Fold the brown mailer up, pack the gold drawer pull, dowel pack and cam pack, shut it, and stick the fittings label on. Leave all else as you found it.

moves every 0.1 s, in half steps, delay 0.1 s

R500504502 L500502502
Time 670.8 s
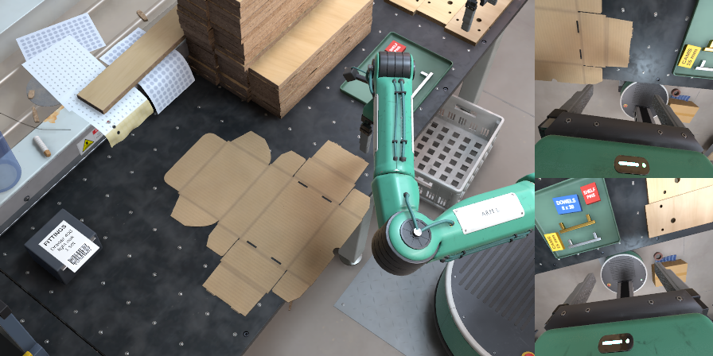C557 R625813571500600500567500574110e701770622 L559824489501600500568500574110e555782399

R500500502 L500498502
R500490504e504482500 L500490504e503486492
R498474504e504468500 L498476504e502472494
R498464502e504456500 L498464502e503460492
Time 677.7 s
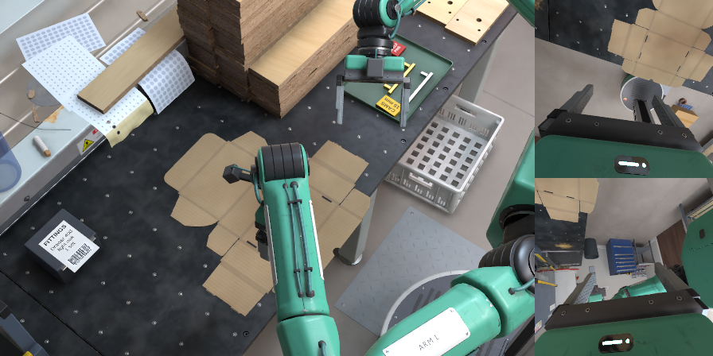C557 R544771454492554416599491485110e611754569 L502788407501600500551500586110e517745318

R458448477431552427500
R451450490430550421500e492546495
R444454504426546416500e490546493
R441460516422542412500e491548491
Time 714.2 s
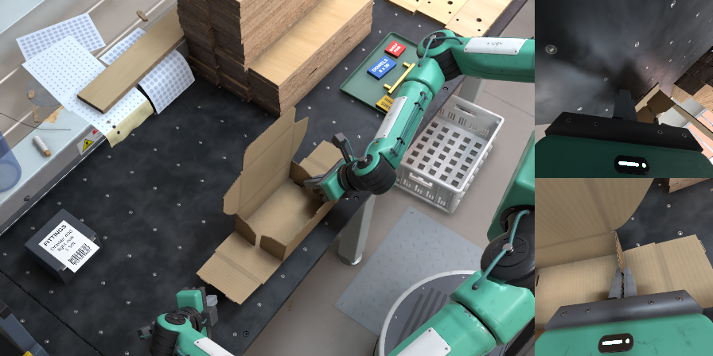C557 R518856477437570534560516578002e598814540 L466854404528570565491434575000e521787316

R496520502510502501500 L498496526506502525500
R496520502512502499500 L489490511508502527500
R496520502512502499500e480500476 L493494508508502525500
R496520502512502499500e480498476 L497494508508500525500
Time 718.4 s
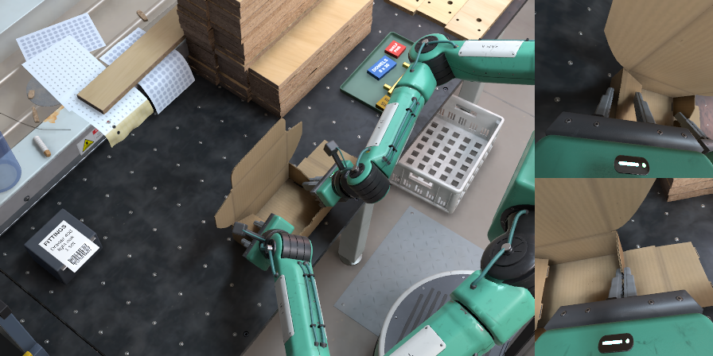C557 R517856476444570544561500579002e592812535 L486848440462573557558471576037e520792320

L494534502470498520500
L492538503475500518491
L488524501483500511500e495504512
R498520504 L488512503494500502488e496490502
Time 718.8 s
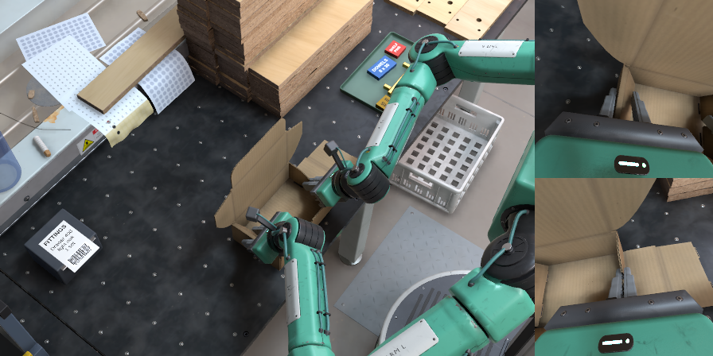C557 R517856476444570544561500579002e592812535 L485852439450576541560497580027e518797327

L486504501498500500500e501490492
L488502497496498500490
L488500495496498502490
L488500497496498502490
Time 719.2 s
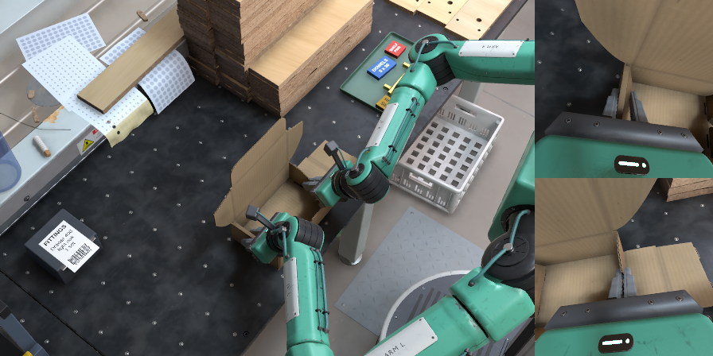C557 R517856476444570544562500579002e592812535 L484853439450576541561497579021e517796327

L490500497494496502491
hold
hold
L492504501498498502493
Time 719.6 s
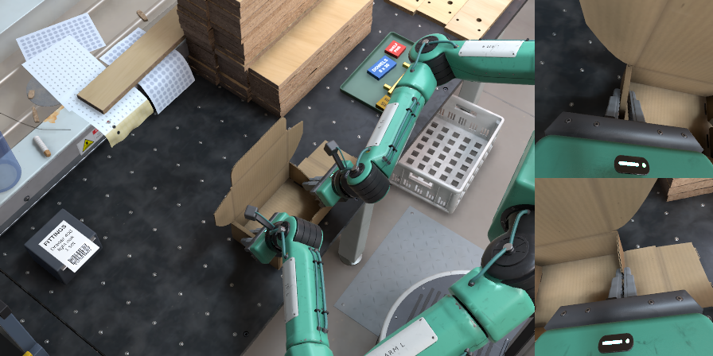C557 R517856476444570544562500579002e592812535 L483852439450576541561498579015e517795327

hold
hold
L494510502
L496518502
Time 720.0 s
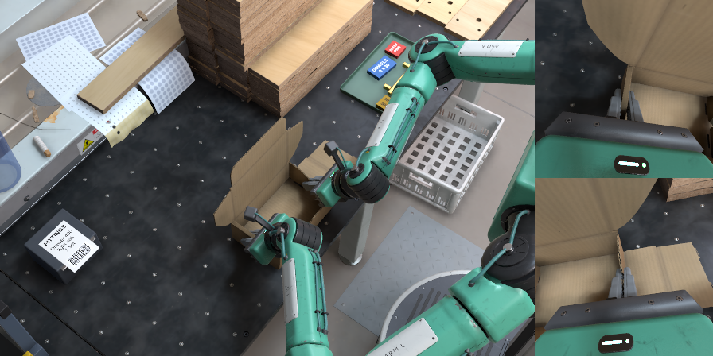C557 R517856476444570544562500579002e592812535 L483852439450576541561498579011e517795327

L496522502496496502496
L496530504
L496538504496496500497
L496544504
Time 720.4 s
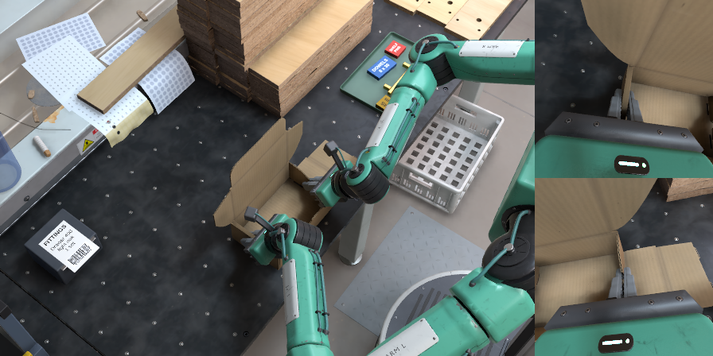C557 R517856476444570544562500579002e592812535 L483853438449576541561499579011e517795327

L496548502
L498548502
L498544502
L498548504
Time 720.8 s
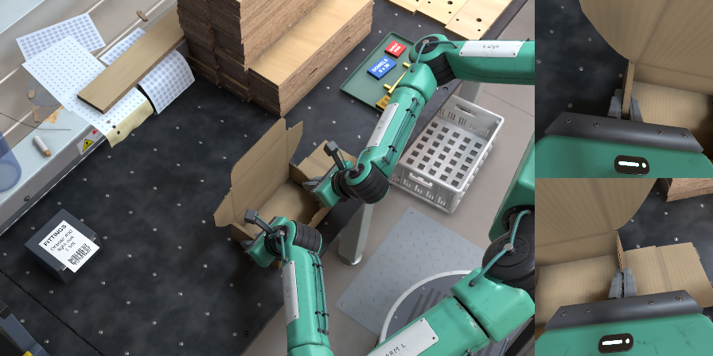C557 R517856477444570544562500579002e592812535 L483856438450576541562499579010e517797327

hold
L498546504500496500505
hold
hold
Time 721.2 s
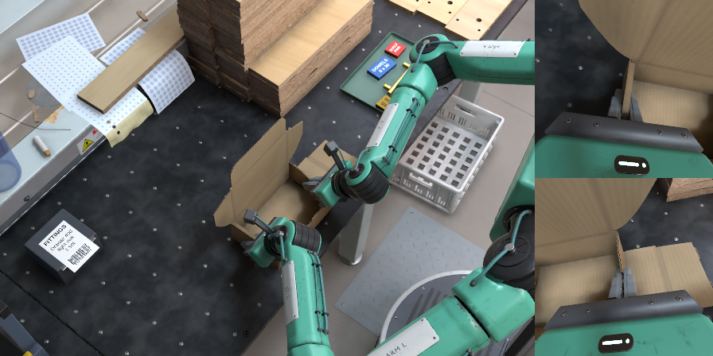C557 R517856477444570544562500579002e592812535 L483856438450577540562499578013e517797328

hold
hold
L494538506503496508500
hold
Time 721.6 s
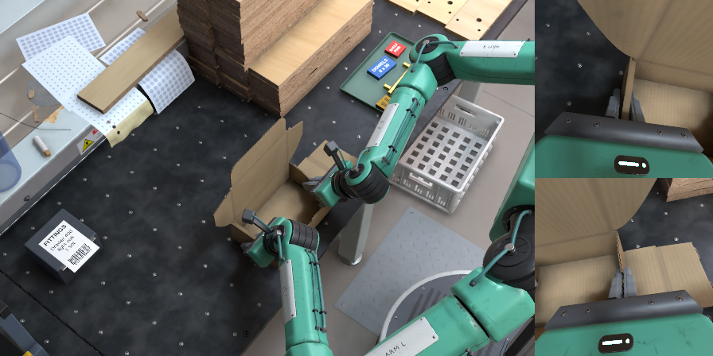C557 R517856477444570544562500579002e592812535 L483857438453579539562499579015e517797328

hold
L494526506
L494516506
L493504508
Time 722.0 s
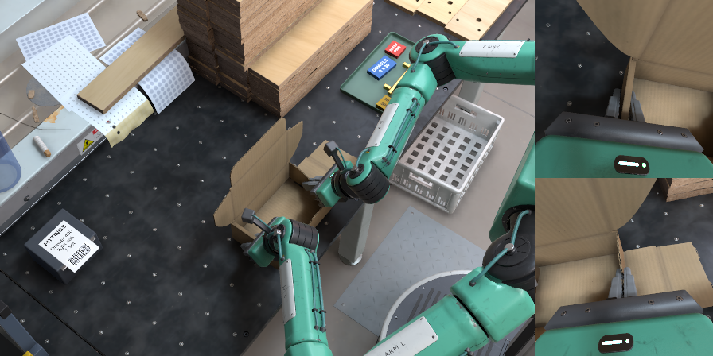C557 R517856477444570544562500579002e592812535 L483857438453579538562499579015e517797328

L493498508505496508485
L496498506
hold
L498502506
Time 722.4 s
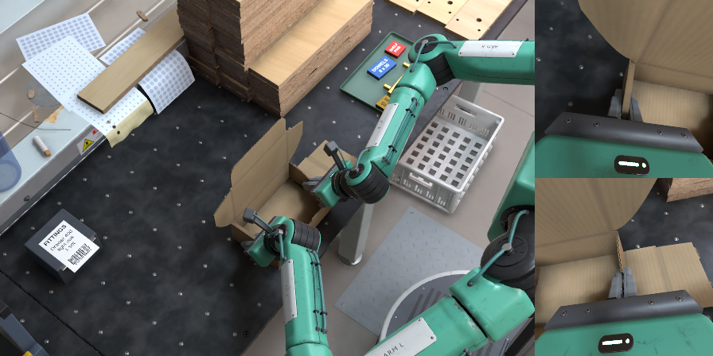C557 R517856476444570544561500579002e592812535 L483856438451578539561499579009e517797328

R500520506502500504527
R501518508
R505508510502500504538
R515474509496504504500e498492504
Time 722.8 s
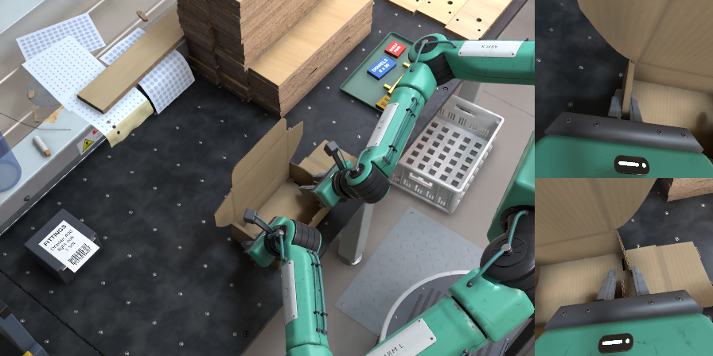C557 R517856476444570544561500579040e593812535 L483856438450577540562499579009e517797327

R523440508484510501500e499486512
R518434507464520499503e511498515
R511454513444528496500
R507476517436532493500
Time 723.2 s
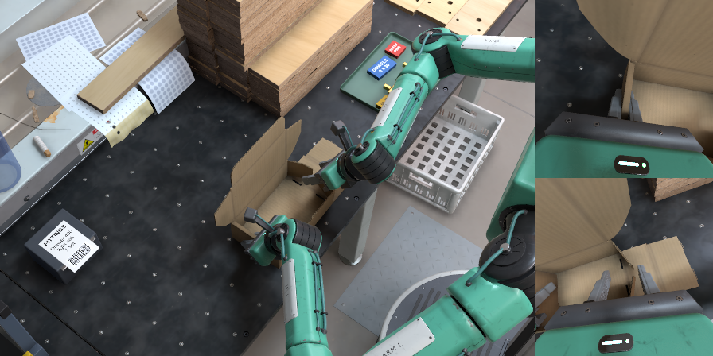C557 R521845478449578535570514570051e595810539 L483856439450577539561499579009e517797328

R505486518434532491500
R507494519434532491500e545536509
R507502519434532491500e550538508
R509510519434532493500e556544504
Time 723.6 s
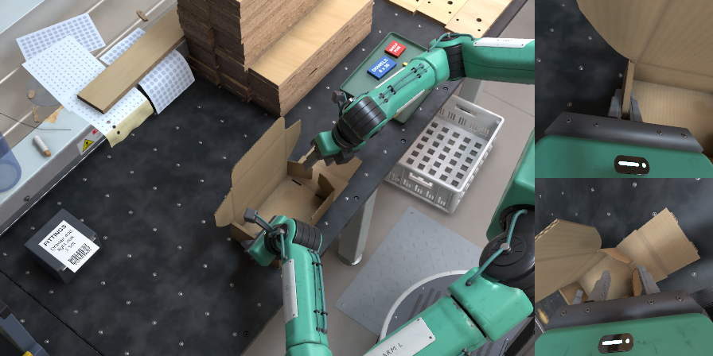C557 R523842481460591504585536538051e605818543 L483856439450577539561499579009e517797328

R511516519434532493500
R511520519436532491500
R511520519436532491500
R509520517434532493500
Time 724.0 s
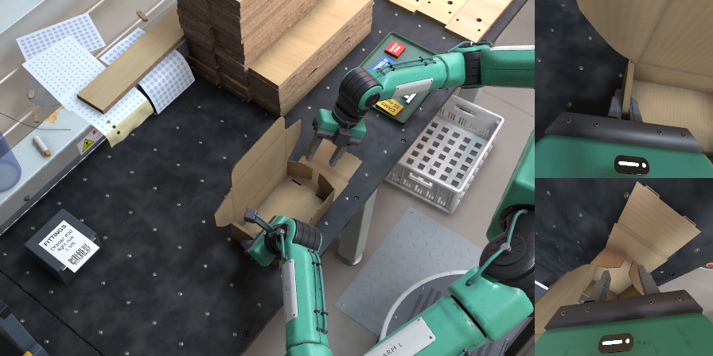C557 R525844484462587469592539497051e620828545 L483856439450577539561499579009e517797328

R507524515434532493500
R501526508434532491500
R496528500434532491500
R489532491436534493500
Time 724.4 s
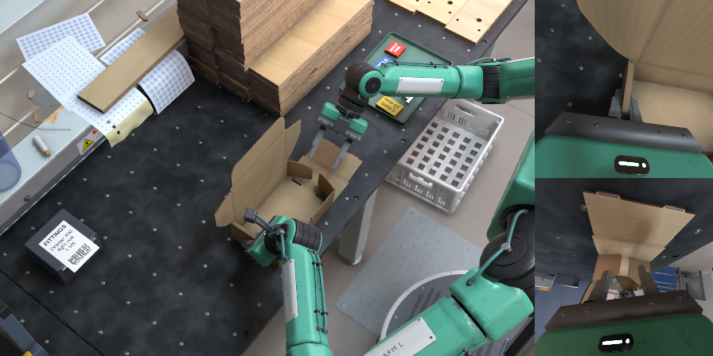C557 R526849486456567441589521459051e635839540 L483856439450577539561499579009e517797328

R487534487440532494500
R490524493462518495500
hold
hold
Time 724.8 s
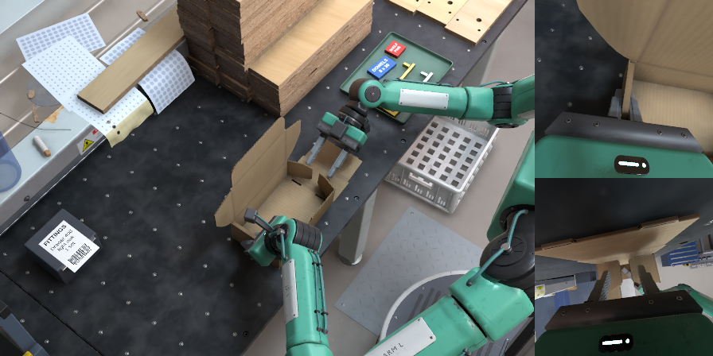C557 R524854483447546429580499440051e644848529 L483856439449577539561499580009e517797328

hold
R490506479500502500500
R477510456
R469508452
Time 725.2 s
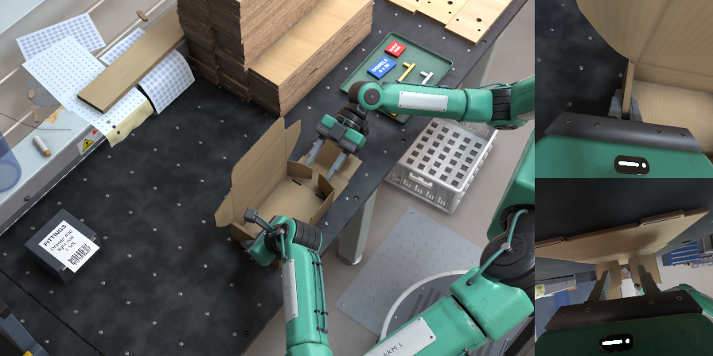C557 R523854480446546430579500439051e643849528 L483856439450577539561499580009e517797328

R467504457502500498513
R465500459506500494500
R467498457511500493522
R478496472511500493500 L498504504
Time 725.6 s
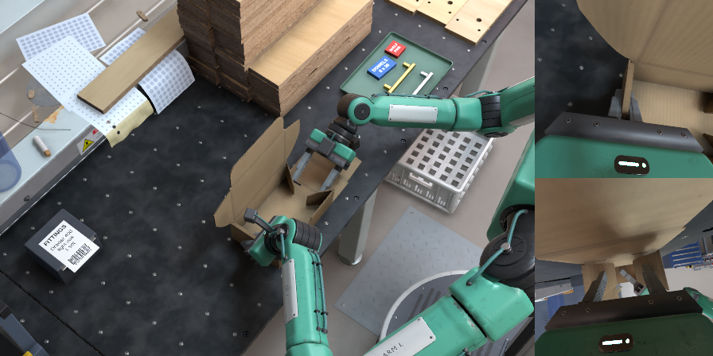C557 R516854470448550431579499439074e635849523 L483856438449577539560500580009e517797328

R491498489509500493500
hold
hold
hold
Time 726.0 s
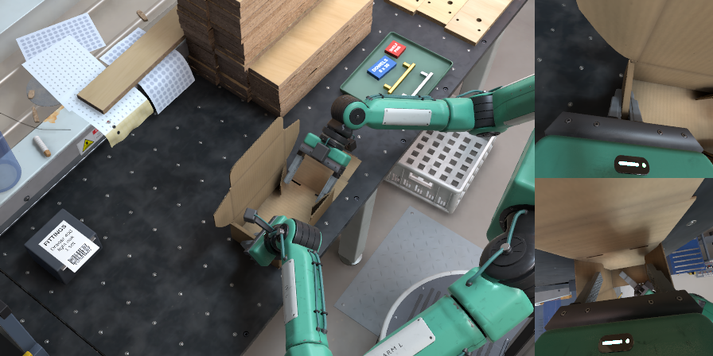C557 R514854468449556434579500439082e630848522 L483856438450577539561500580009e517797328

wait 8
R498502502500500500490
R502502506498500502490
R505500510496500502490
R509502515496500502490
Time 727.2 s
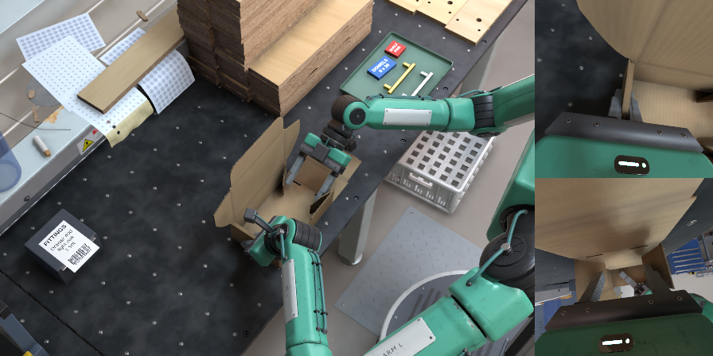C557 R514854468449555434579500439072e630848522 L483856438450577539561499580009e517797328

R511500517496500504472
R518498529494500504500e523498516
R527494542494500506493
R535494549494500506500
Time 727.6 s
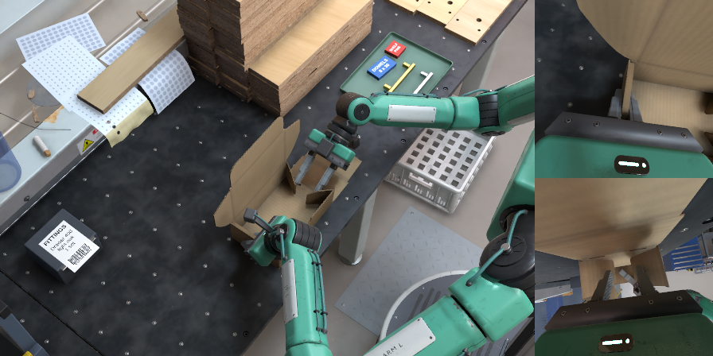C557 R517853470448552432579500439043e635848524 L483856439450577539561499580009e517797328

R535496545494500506500
R520498530
hold
R498502504498498500500
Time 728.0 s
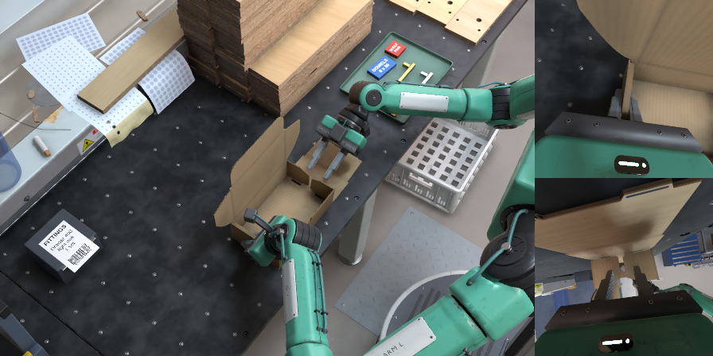C557 R524852480446547430579500439036e643848528 L483856439449577539561499579009e517797328

hold
hold
R511490517512494507491
R522478532523488514483
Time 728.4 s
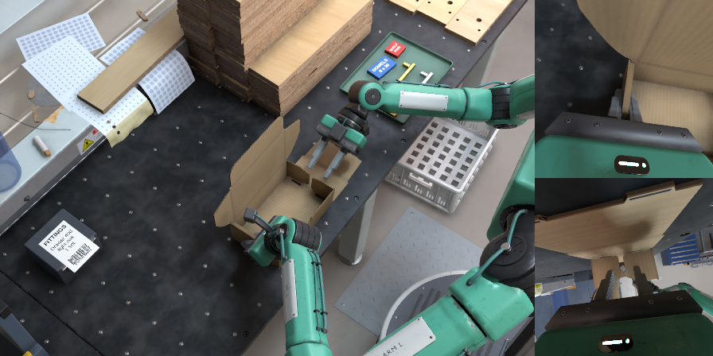C557 R524851480447547429580500439036e643848528 L483856439450577539561499580009e517797328

R525472538527484516500
R525472536527484516491
R525472536529484516500
R525474538529484516496
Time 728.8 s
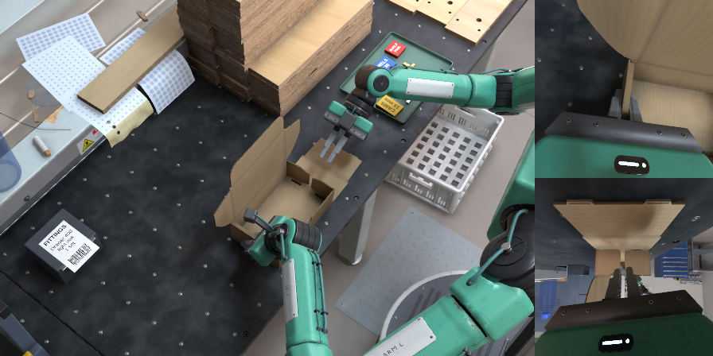C557 R529846487448553433584519450010e645844537 L483856439450577539561499580009e517797328

R525476538527484514500
R527478540527484514495
R531490546527484516500 L496504502506500498500
R532504551527484516500 L496504500510500495500
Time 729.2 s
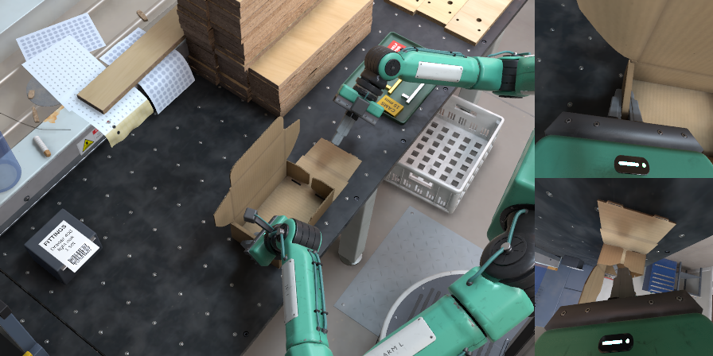C557 R535840495449561439586538466000e649838545 L483856439450577539561499580009e517797328

R536516555527484516500 L496504500513498493500
R536524557527484516500 L496504500515500491500
R531532548527484516500 L496504500515500491500
R521538536527484514500 L496504500513500493500
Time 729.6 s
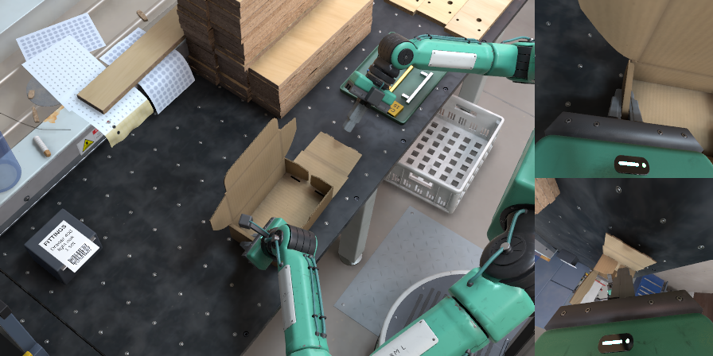C557 R541841504448566445584552484000e658833552 L482856438453577544560491580009e519796325

R507548515527486514500 L496504500508500497500
R490558495525486516500
R470556466519488511500
R458544449515494509500
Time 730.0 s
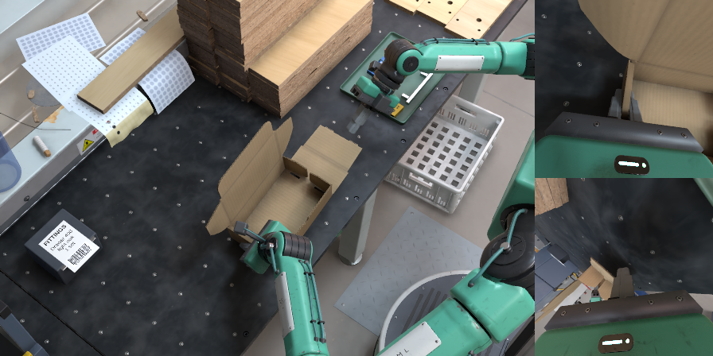C557 R545850510446570453577563505000e663832552 L482856438457576549559482579009e520795323

R467518463519502513500 L498504504498500504500
R487496487525510518500 L498504504493500508500
R502490498527512520500 L500504506491500509500e496496502
R508494497528512522500 L500504506491500509500
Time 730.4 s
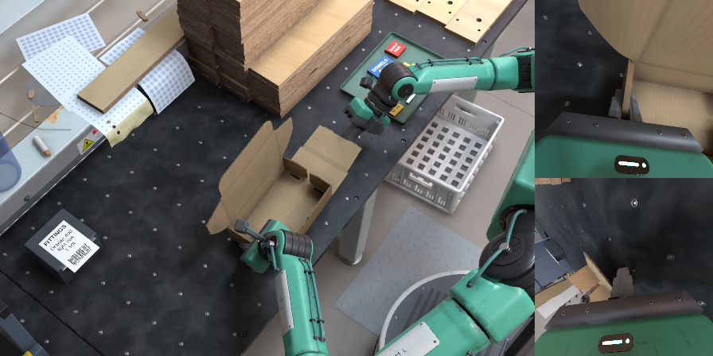C557 R538856501439570464570570518000e659837547 L482856438456577547559485579009e519796324

R507496492528512522500 L500504506491500509500
R505492488526512522500 L500504504491498509500
R503484484526512522500 L498504504493496508500
R500476478528512522520 L496504504493494508500
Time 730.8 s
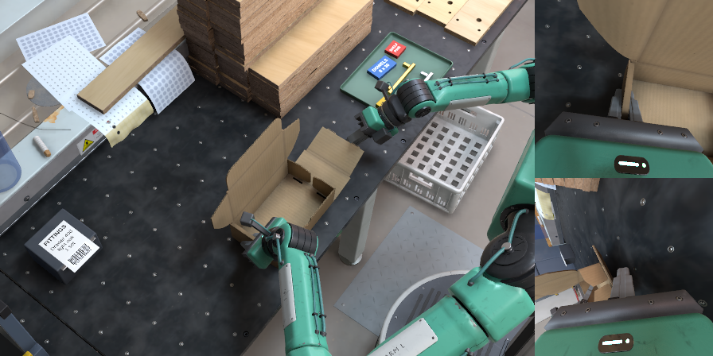C557 R540854500427565482561575526000e665842541 L483856439453577543562494578009e518796326

R494464469528514522500
R489454461528514522540e477540428
R487460459528512522528e475538428
R485470461528512522536e480536422 L498504504
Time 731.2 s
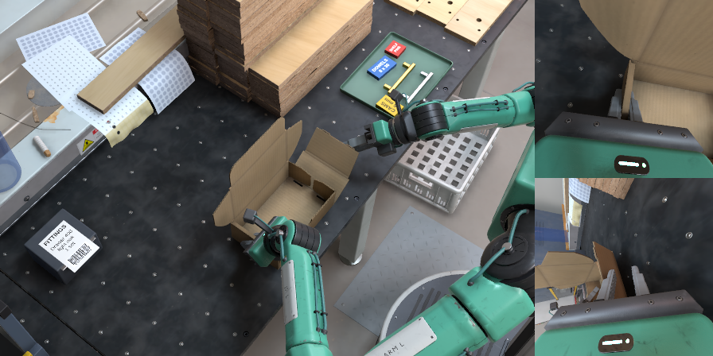C557 R539846493415552504549578539040e665850528 L483856438450577540561499579009e517796327

R481482458528512522500e482534414 L498504504500498502500
R479488460527512520500e482528418
R486498475517508513500
hold
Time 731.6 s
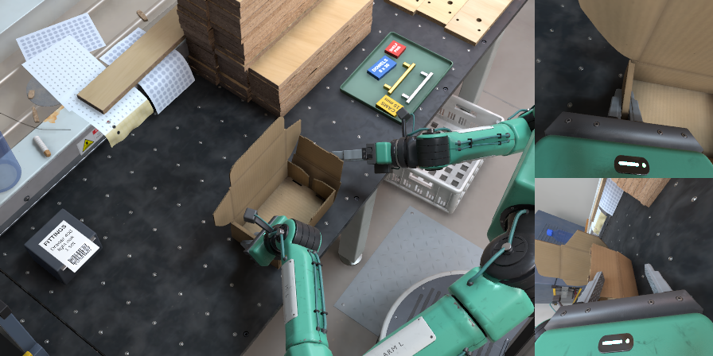C557 R535840484409535521541576551076e662856513 L483856439450577540561499579009e517796328

R498504502
hold
R496504504498498498505
R479504507495488492500
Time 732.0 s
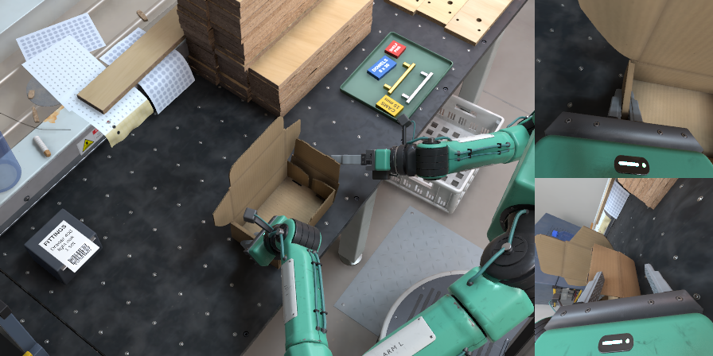C557 R535840482408532524540576552076e662857510 L483856439450577539561499579009e517796328

R461504511491480483504
R453506517492476479500
R453506515492476479505
R455504513490476479500
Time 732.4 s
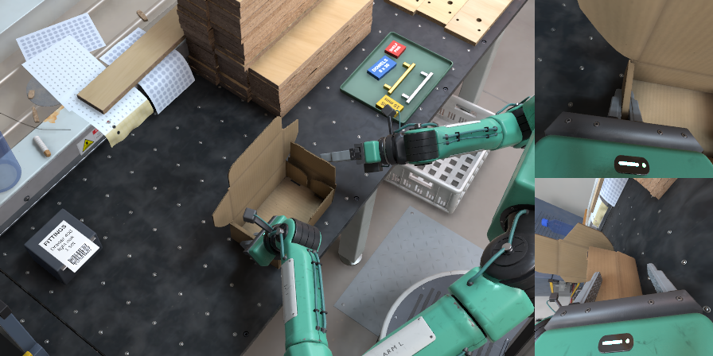C557 R528841484410542511541574553085e653853520 L482856438450577538560499580009e517797328

R455504511489476481483
R460506495491484489500e448480520
R468510476492496499479e463500485
R473508464496500502500e462510465
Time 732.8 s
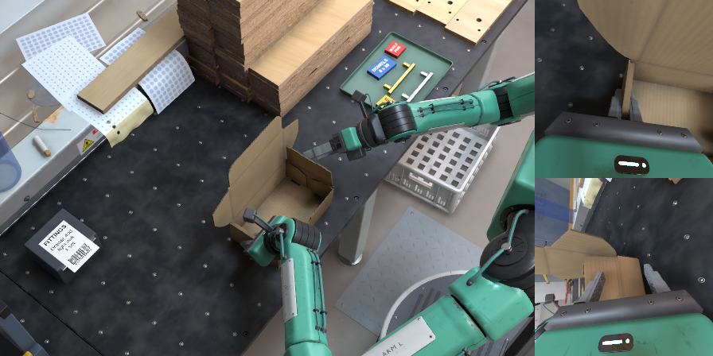C557 R519841485415553494541573555073e642847530 L482856439450577538560500580009e517796328

R475504464504500496495
R480508474515500489500
R485518485523500482500
R490522493528500478500
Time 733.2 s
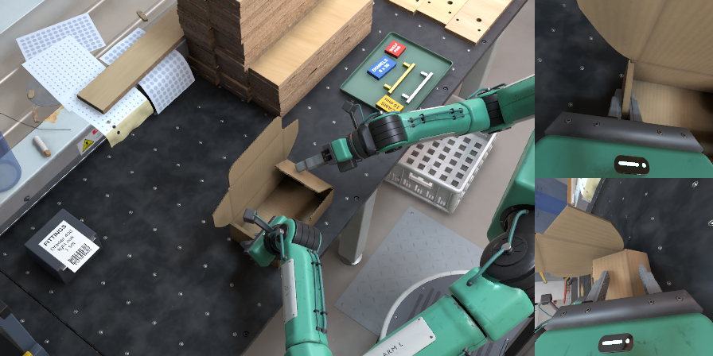C557 R514843478417555496543570557055e634848524 L482856438449577539560499580009e517797328

R496522496530500476492
R498524500530500476500e443480490
R500524502530500476494
R500522504530500476500
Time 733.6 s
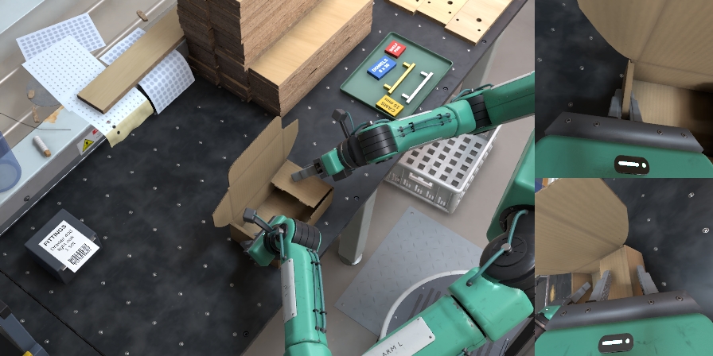C557 R513847476427567509553548570048e623845522 L482856438450577539560499580009e517797328

R500520504530500476495
R502520504530500476500
R502524504530500476497
R500530506528500478500
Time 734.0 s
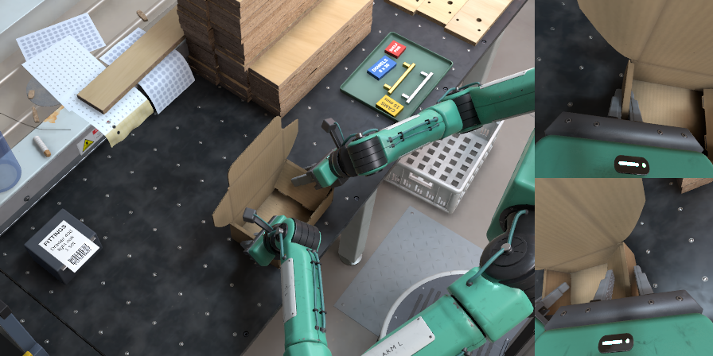C557 R513850476438575525559522578037e614841520 L483856438450578538560499580009e517797328

R497534508524500480491
R497524512515500487500
R497510512504500494489
R499500514e492492503
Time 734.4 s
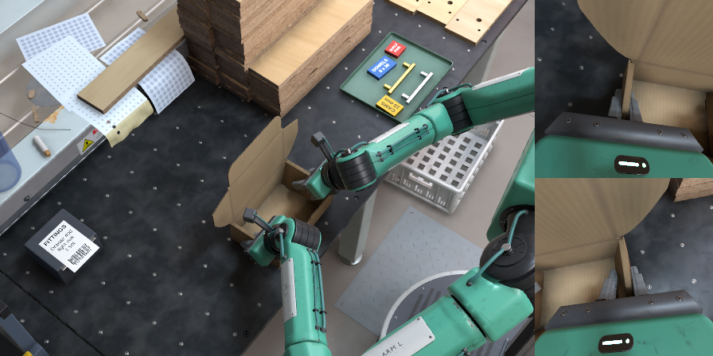C557 R513855477449577539560500580026e608838517 L483856439450578538560500580009e517797328

R503498514500502500490
R503498512502502498490
R501500510502502496490
R499502510502502496490
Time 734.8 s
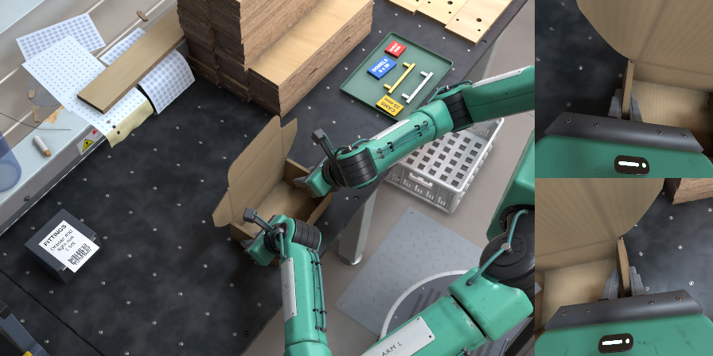C557 R513854479448577538560501580020e608838519 L483856439450577539560499580009e517797328

hold
R500504506
R500502506502502498493
hold
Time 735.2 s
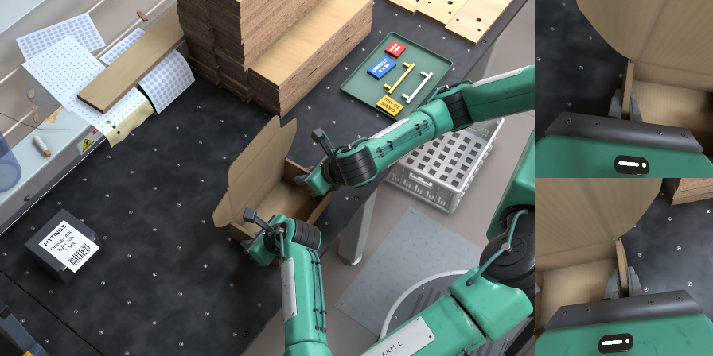C557 R513854479448577538560501580015e608837519 L483856439450577539560499580009e517797328

R498506504
R498514502
R498520504
R498524504500502500497
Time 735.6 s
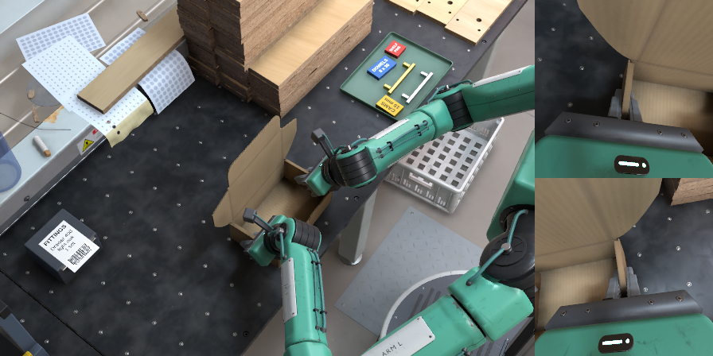C557 R513854479449577539560500580010e608838520 L482856439449577538560499580009e517797328

R500530504
R500538504
R500544504498502496500
R498542504
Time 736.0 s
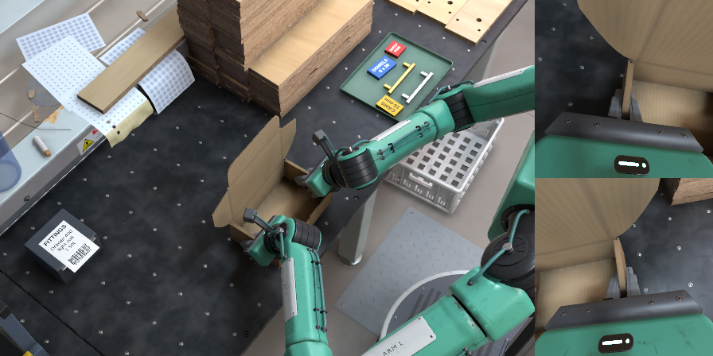C557 R513855479448576539559500580010e609838519 L482856438449577538560500580009e517797329

R498542504
R498546504
R498546506
R496546506
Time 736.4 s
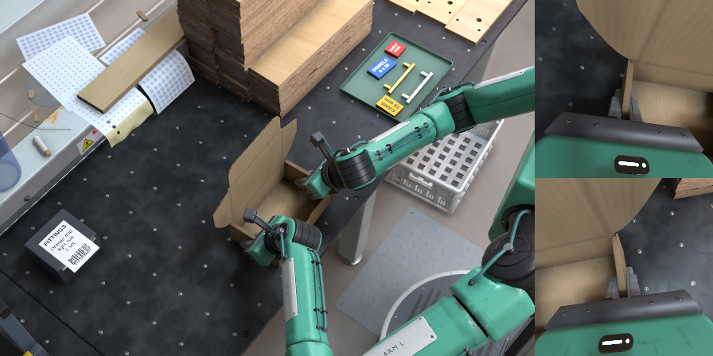C557 R514857479450578537559500580010e609838519 L482856438449577538559500580009e517797329

R496544506502502504505
hold
hold
hold
